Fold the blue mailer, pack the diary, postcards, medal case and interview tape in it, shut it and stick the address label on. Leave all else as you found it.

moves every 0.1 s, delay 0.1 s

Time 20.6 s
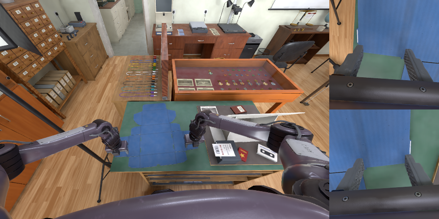C550 R544687331506600500599494512065e599586294 L433687318494600500599506512065e391580272

R487481497 L512481500499500504500
R485481498500500502500 L515481501500500498500
R482483497499500506500 L519483501501500494500
R481486496499500508500 L519486501501500492500
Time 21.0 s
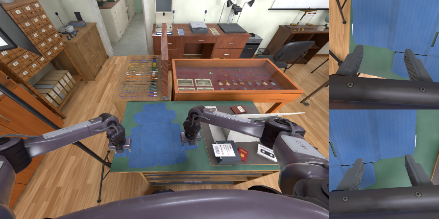C550 R537678330506600501599494512065e595586297 L441678319493600500599507512065e393579275

R487490498499500508500 L513491500501500492500
R497495499499500507500 L504496499501500492500
R509499500499500508500 L491499498501500492500
R521503501500500509500 L480502497501501491500
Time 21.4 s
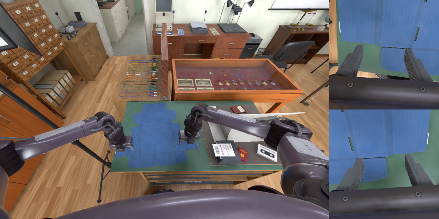C550 R534676330496600499599504512065e598585296 L443676319504600501599496512065e391578273

R525506502500500508500 L476506496501501492500
R524510501499499507485 L476510496501500493485
R524518502499500505500 L476518497501500495500
R523524502500500503500 L476523498500500497500e498502495
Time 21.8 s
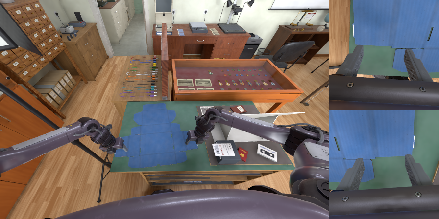C550 R546681332484599498598516512065e608582288 L431681318516599502598484511065e383576263

R514516501 L485516498e501501500
R505504500
L500500498
hold
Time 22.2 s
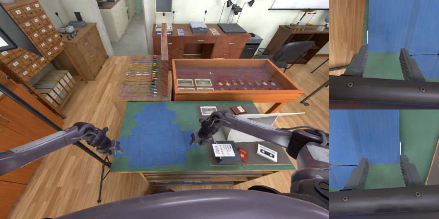C550 R550686332483598498598517512050e609583286 L428686317518598502598482511050e383577262

hold
R500500499
hold
hold
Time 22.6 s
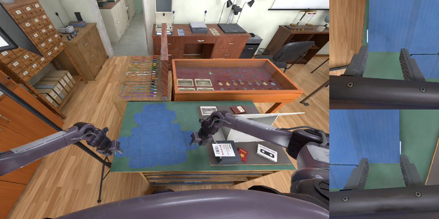C550 R550686332483598498598517512050e609583286 L428686317517598502598483511050e383577262

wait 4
R501498500
hold
R500499499
hold
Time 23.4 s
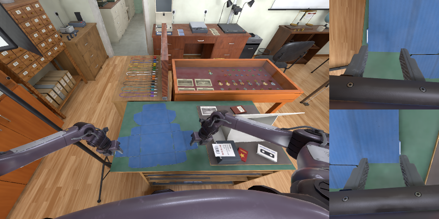C550 R550686332483599498598517512050e609583286 L428686317517598502598483511050e383577262

hold
R498503509500500498515 L499502510500500502515
R497506519500501496500 L497505521500500504500
R496507524501501496500 L496506526500500505500
R496507522501500496500 L495506524500500505500
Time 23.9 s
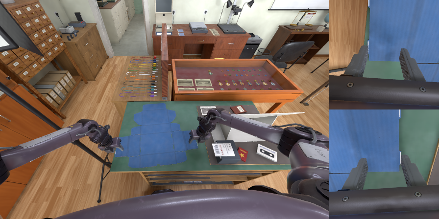C550 R549687338486599498598514511061e605585290 L427687324513599502598486511055e386578266

R497504515501500496500 L496504516
R499502509 L498503509500500502500
R499505503500500499500e490501508 L499504504
R499508500 L500506500
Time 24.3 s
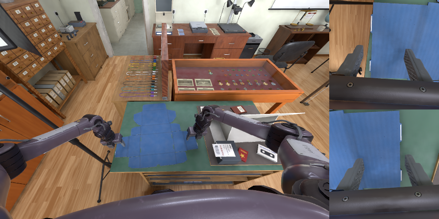C550 R548690344491600499599509511065e599587294 L425690330509600501599491512065e391580272

R499509500 L500506499
R500508499 L500505499
hold
R500503498
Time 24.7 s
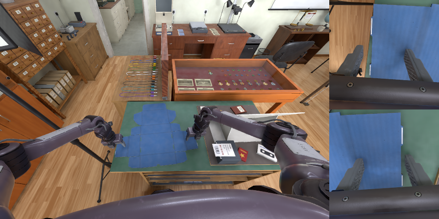C550 R548693345492600499599508511065e596587296 L425692330509600501599491512065e393581273

hold
hold
R499502499 L500501500
R497502499 L500502501
R494502499 L502501501
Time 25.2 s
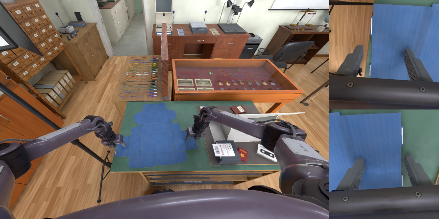C550 R548693345492600499599508511065e596587296 L425693331509600501599491512065e393582273

R491502499 L504500500
R489502498 L505500500
R488502498 L505500500
R488502497 L506499500
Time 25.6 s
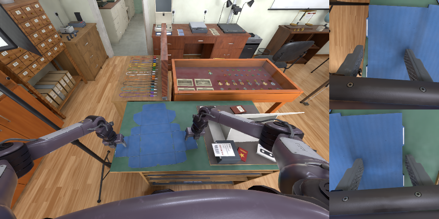C550 R546693345494600499599506511067e594588297 L426693331508600501599492512066e394582274

R489501497 L508499500
R491499495500499502500 L508498498500501500500
R495497492 L508496494
R496496485500500501500 L507495486500500500500e496496499
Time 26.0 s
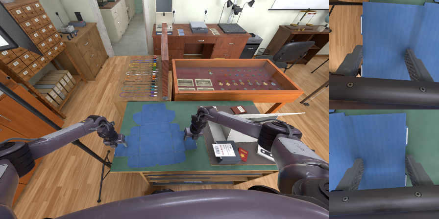C550 R545693344494600499599506511067e595588296 L427693331507600501599493511067e395582274

R495496479 L507496480500500500500
R494497476500499501500 L506497478500500500500
R494497477500499500500 L505497478500500500500
R494497484500500500500 L505498484500501500500
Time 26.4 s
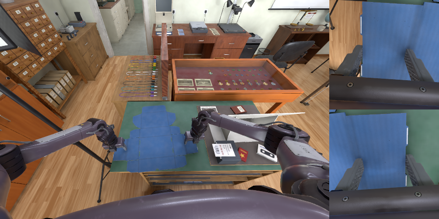C550 R545692337496600500599504511067e598588293 L427692323504600501599496512067e391581271

R494497491500500500500 L506497492500501500500
R492494495500500496500 L509493497499500504500
R489489496501500492500 L512489500499500508500
R485484497501499492500 L515484501499500508500
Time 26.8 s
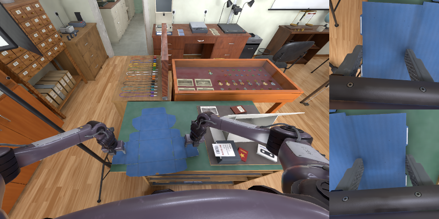C550 R545691332502600500599498511068e598588293 L428690319499600500599501511068e390580270

R482481497501499494500 L518481501499500506507
R478480497500500500507 L522481501500501500500
R475481497499500506500e496496506 L524483502501501495500
R472484496499499510500e501496503 L527485502501500491500
